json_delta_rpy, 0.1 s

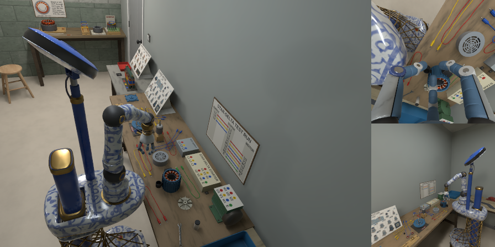R 286 196 235, 0 -1 -100, 99 11 0, 29, tips 0 -23 147, 20 11 147, -19 11 147. Base. Camera -32 -887 1302, 37 72 -59, 92 -38 11

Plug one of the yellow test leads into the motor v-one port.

{"arm": {"position": {"x": -0.2, "y": 0.7, "z": -21.9}, "rotation": {"roll": 0.1, "pitch": 0.0, "yaw": -0.4}, "grip": 0.21}}
